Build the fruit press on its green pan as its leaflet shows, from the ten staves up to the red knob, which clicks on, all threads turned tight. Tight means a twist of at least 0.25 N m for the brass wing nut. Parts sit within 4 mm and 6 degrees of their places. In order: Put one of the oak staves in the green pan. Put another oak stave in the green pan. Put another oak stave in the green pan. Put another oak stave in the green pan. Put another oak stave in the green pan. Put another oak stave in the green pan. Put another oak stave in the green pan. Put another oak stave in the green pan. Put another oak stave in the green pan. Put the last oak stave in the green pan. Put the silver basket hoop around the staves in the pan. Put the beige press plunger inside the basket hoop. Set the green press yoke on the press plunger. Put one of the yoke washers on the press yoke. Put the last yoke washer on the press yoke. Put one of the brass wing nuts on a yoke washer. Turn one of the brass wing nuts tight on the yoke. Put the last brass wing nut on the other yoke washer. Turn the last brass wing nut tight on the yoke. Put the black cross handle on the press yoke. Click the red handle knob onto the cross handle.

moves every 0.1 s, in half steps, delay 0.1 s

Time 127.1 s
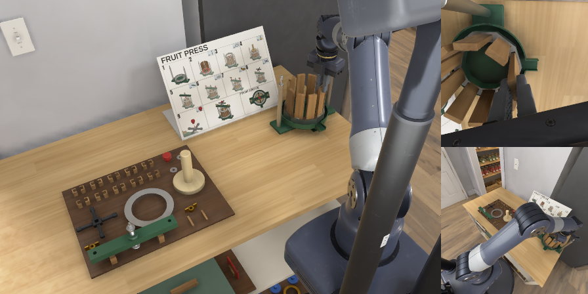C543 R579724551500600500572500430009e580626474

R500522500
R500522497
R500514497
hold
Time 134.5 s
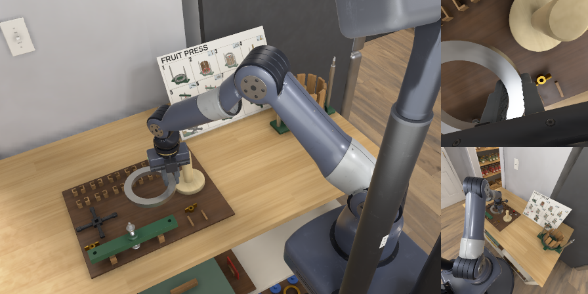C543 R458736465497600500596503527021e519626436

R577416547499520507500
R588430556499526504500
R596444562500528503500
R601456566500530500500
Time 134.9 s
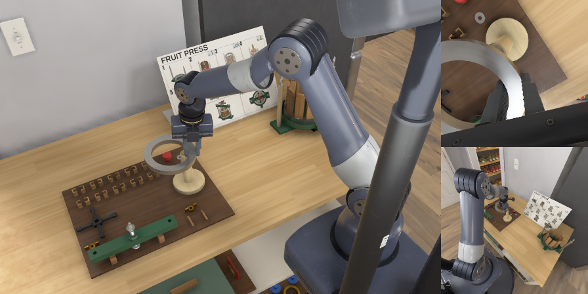C543 R475719477492600501599508510021e536612436

R604466568500532497500
R604472571500534497500
R604474571500534497500
R604476571497534498500
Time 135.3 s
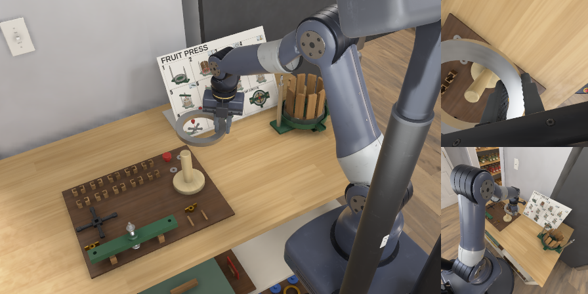C543 R497712492494600502599507486021e549606438

R604476571497536500500
R601476571499536502500
R600474570500536503500
R601472571502536504500
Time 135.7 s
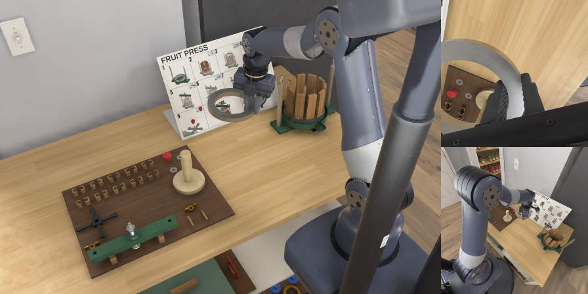C543 R520706508494600502591506459021e559605442

R603472573502534504500
R601474571501532506500
R601478571502532504500
R601482571502530501500
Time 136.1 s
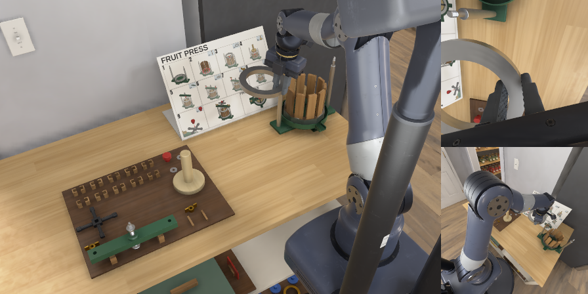C543 R542701524491599504577510437021e568605446

R603488573500526497500
R603500573499522494500
R595518567496516492500
R587538560495512491500
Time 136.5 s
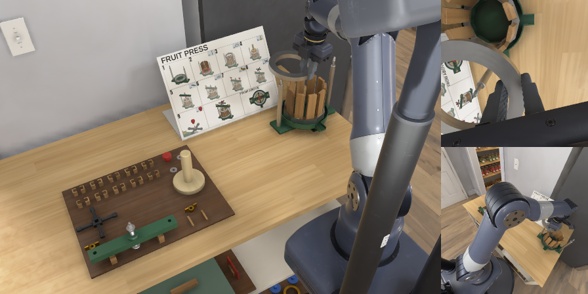C543 R564700540494600504564507424021e575610456

R567564547496506489500
R544578532496502492500
R522574517
R509558505501500498500
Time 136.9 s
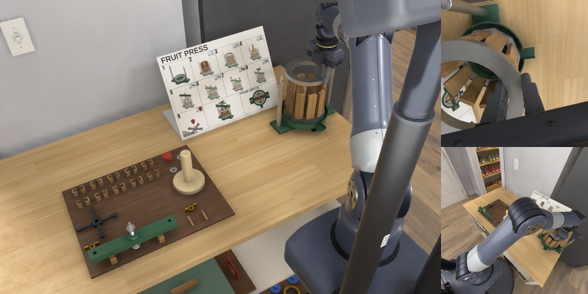C543 R577715549500600500561500421021e579620469

R501530498
hold
R498498499
hold
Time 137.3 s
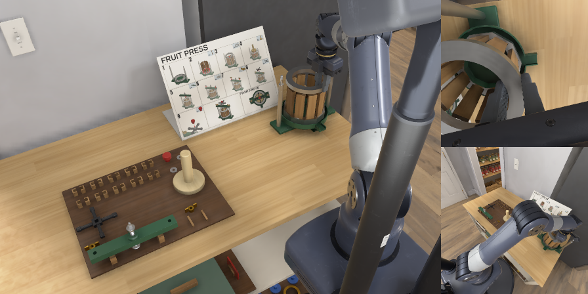C543 R578721550501600500561500421021e579624473

hold
hold
R500498497
R498498496
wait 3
R501508498
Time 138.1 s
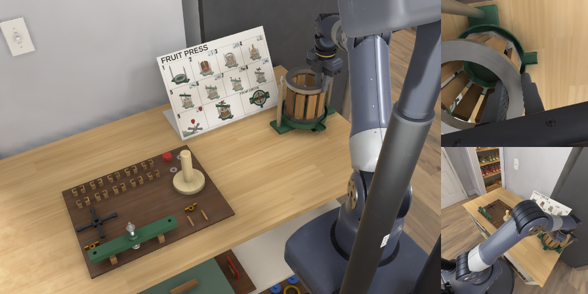C543 R577721549501600500561500421021e579623472

R501516498
R501518498
R501514498
R501514498
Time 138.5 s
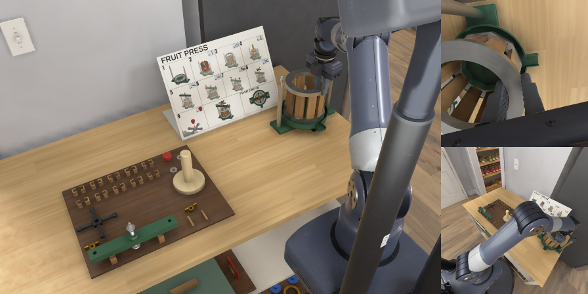C543 R578724549501600500561500421021e579625473

R500514497
R500508497
hold
hold
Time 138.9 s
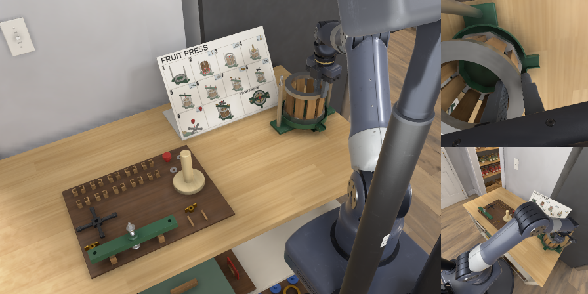C543 R577727549501600500561500421021e579626474

R500498500501500498527
hold
R501500498500500500500
hold
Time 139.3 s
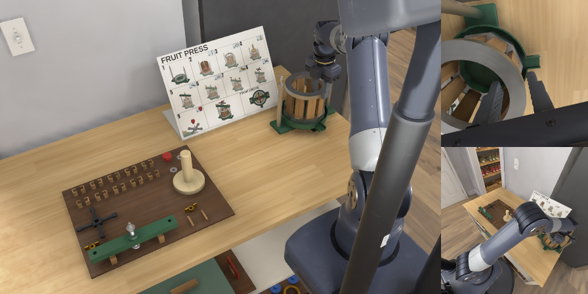C543 R577727549501600501561500421039e579626474

hold
R500488497
R500470497
R491464493500498500500
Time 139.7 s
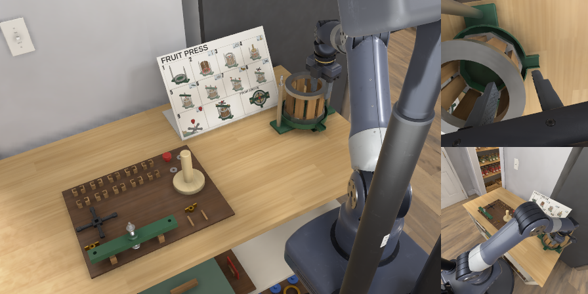C543 R577725549501600500561500421048e579626474

R475470483500494500500
R449480468502488501500
R420486453502482501500
R405490443500480500500
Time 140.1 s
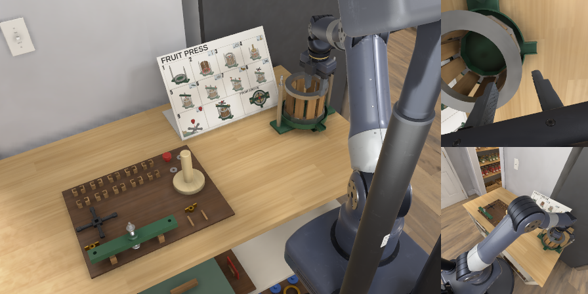C543 R569720545501600501566501425048e576621470

R400494440500478500500
R398498439499476502500
R398500439499476502500
R398500439499476502500
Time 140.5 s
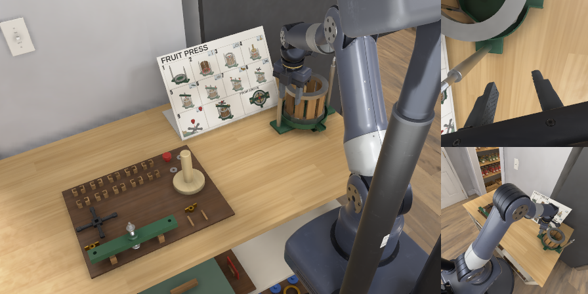C543 R547719532500600501578500438048e567615462

R400502437500476500500
R400502437500478500500
R397502437497478500500
R398502439499476502500
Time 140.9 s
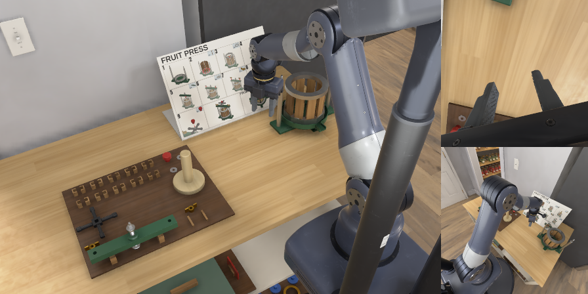C543 R524720518501600501588500453048e557613455

R397502437499476502500
R398500439499476502500
R398500439499476502500
R398502439499476502500
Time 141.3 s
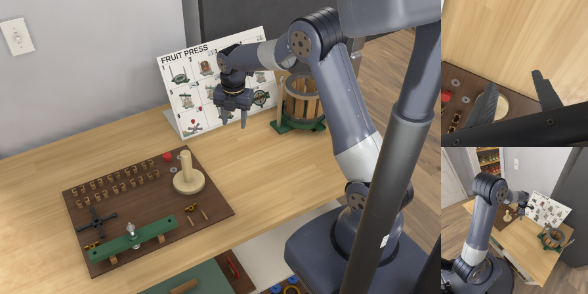C543 R501720504501600500595500470048e547613449

R398502439499478502500
R400500440500478500500
R404500441500478500500
R420500450500480503500
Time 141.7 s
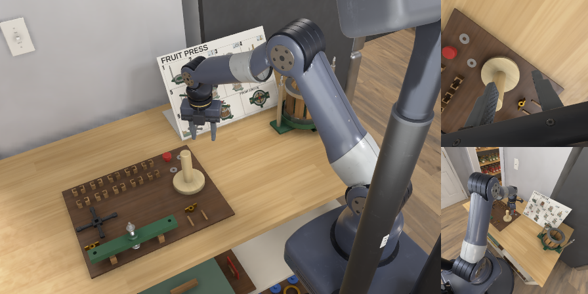C543 R478721491501600500599499487048e536617444

R443500463499486502500
R466500479499492502500
R487498490
hold
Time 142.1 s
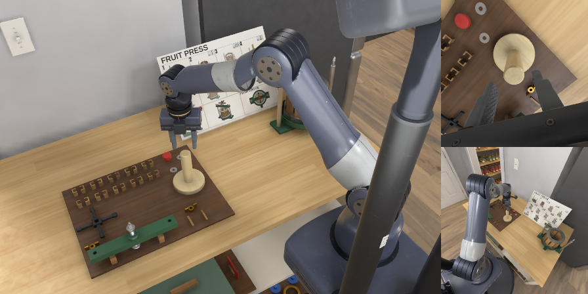C543 R466721484501600500600499497048e528620441

R504498501
hold
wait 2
R504498501
hold
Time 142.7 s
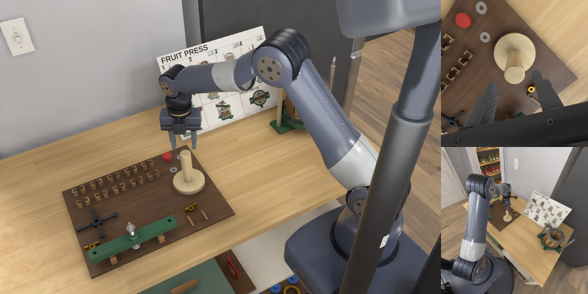C543 R466721484500600500600500496048e528620441

R504498501
hold
hold
R501516498
R501534498
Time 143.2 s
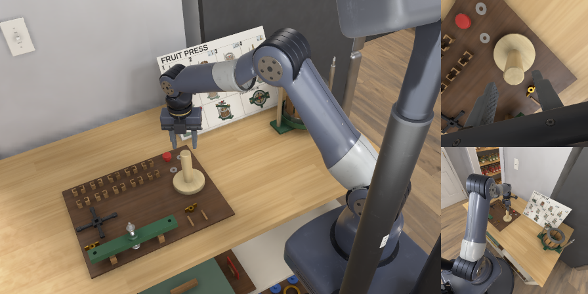C543 R467721484500600500600500496048e528620442

R501542498
R503540500
R503534500
R503526500
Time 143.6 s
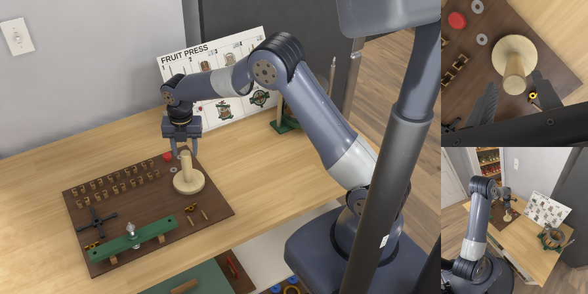C543 R467730484500600500600500496048e526624443

R503512500
hold
hold
R503498500500500500472
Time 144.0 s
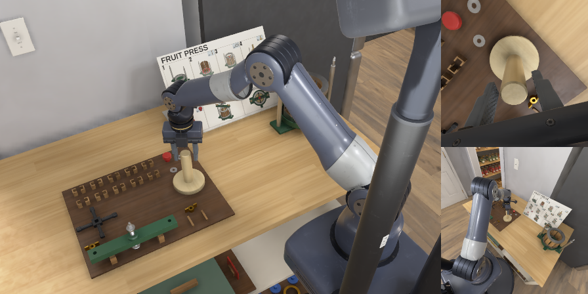C543 R467734484500600500600500496048e525625444

hold
hold
hold
hold
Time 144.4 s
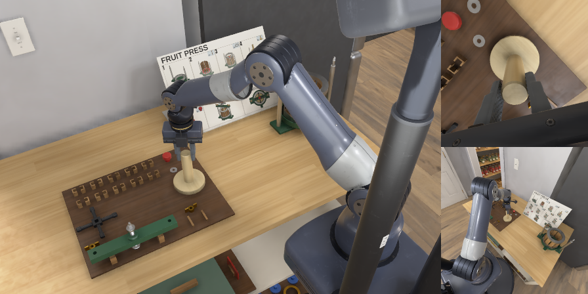C543 R467734484500600500600500496031e525625444

hold
R503496500
R503486500
R504474501
R517464508500502500500
R534456519500506500500
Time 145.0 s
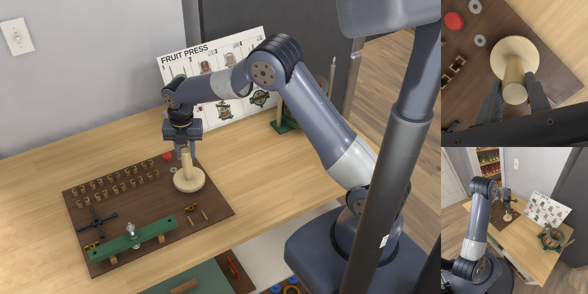C543 R467730484501600500600499496031e525624444

R561454532500512500500
R586454546501516498500
R597456555501518498500
R597458558498520499500
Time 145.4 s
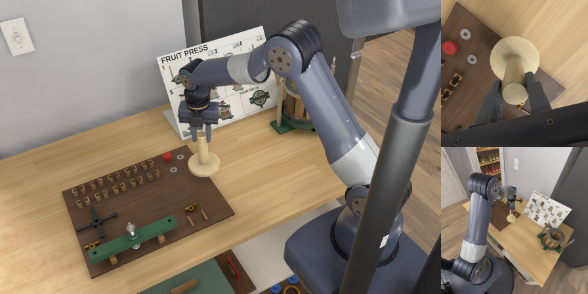C543 R482721493501600500599499487031e535617444

R599458559498520499500
R597458558498520499500
R597458558500520497500
R599458559500520497500
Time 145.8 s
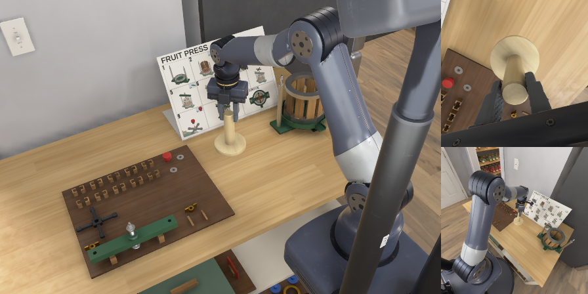C543 R502712506501600498596498471031e547612447

R600458557498518496500
R599456555496518492500
R600456550496520489500
R602458549494518488500
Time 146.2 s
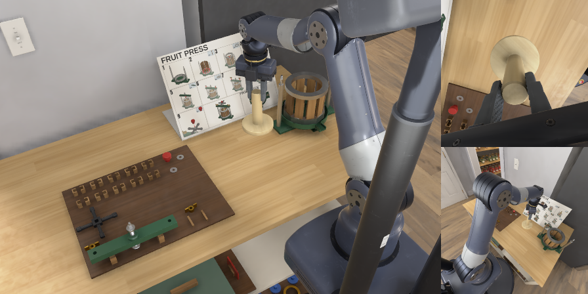C543 R524702519505600496590493458031e556610450

R601460553494518488500
R601462559496520489500
R594468565498520493500
R587472573502520497500
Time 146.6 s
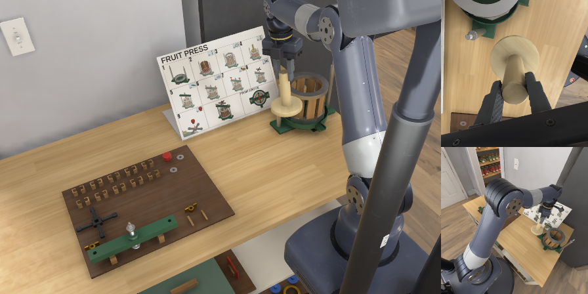C543 R546694531512599490582485445031e563612457

R576478582506520502500
R571484591509522507500
R558494591513520513500
R549500584516518512500
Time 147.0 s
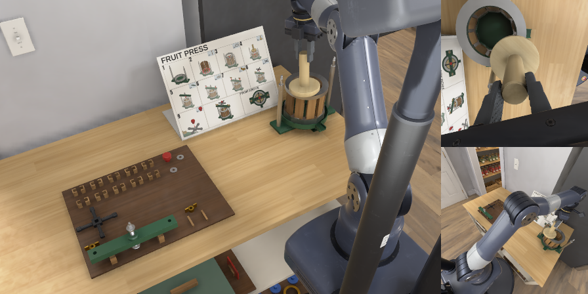C543 R563691551507600493573490432031e570621469

R530508556511512509500
R515514529506506505500
R504510511
hold
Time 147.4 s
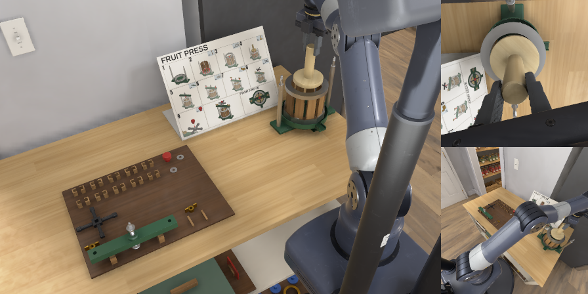C543 R569693562501600500568499426031e575629477

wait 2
R501498498
hold
R501504498
R498516499
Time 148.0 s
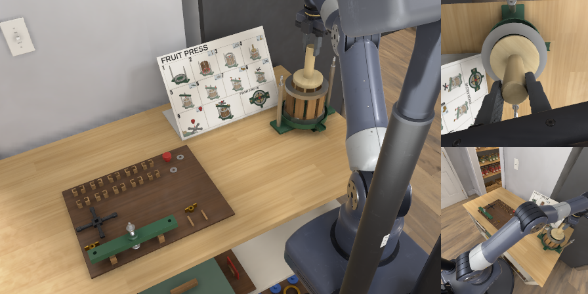C543 R568693562501600500568499426031e575629477

R498524499
R500526497
R501528498
R501532498
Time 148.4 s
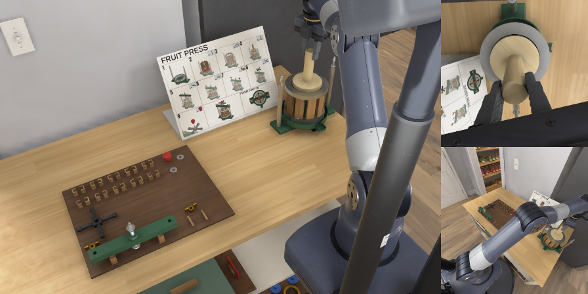C543 R568698562501600500568499426031e575630477

R501540498
R500552497
R500560497
R501562498
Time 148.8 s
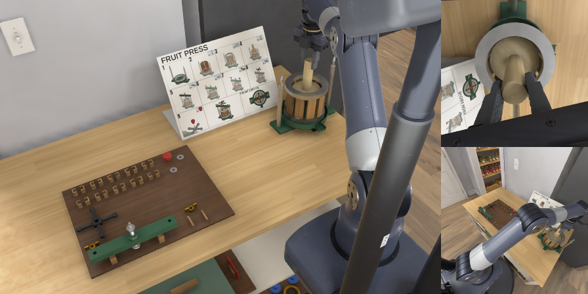C543 R568708562501600500568499426031e575631479

R501554498
R501542498
R501534498
R501528498
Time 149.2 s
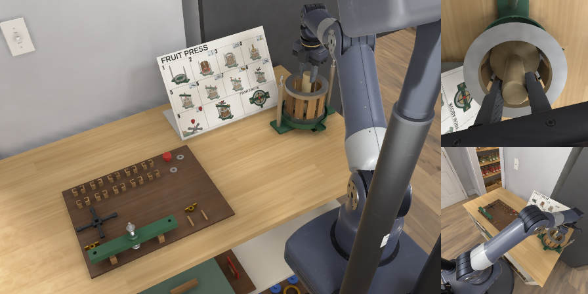C543 R568721562501600500568499426031e574635481

R500526497
R500526497
R501520498
R500508500
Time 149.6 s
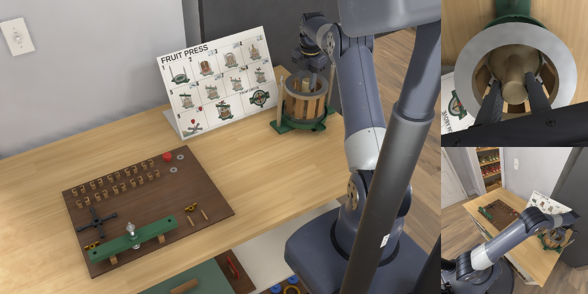C543 R568727562501600500568499426031e574637483

hold
hold
R500502497502500501519
hold
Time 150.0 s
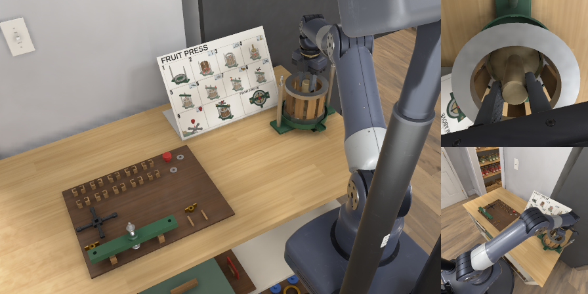C543 R568728562501600500568499426031e574638483

hold
hold
hold
hold
R501482498
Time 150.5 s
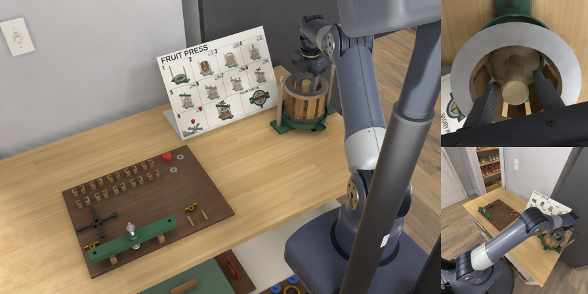C543 R568729562500600500568500426050e574637483

R501452498
R495444486
R485462468500502500500
R469482443
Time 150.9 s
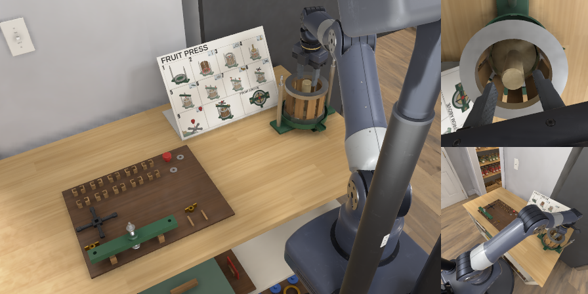C543 R567720560500600501568500426050e574634480

R454494416498502499500
R440498398498504499500
R434502393500504500500
R430504395500504500500
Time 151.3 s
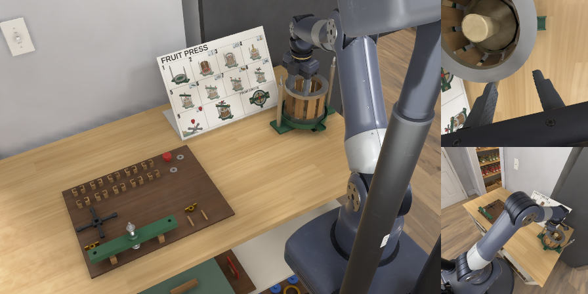C543 R556719542501600500566499425050e570621469

R426506397499504502500
R418506400499504502500
R413506407499504502500
R409506412499504502500
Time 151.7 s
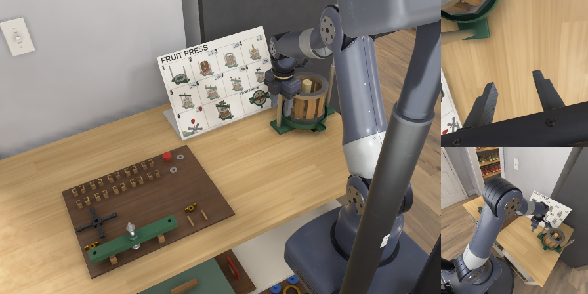C543 R539721519501600500563500423050e563611456

R407506415499506502500
R404508418
R401508418499504502500
R404506418499506502500
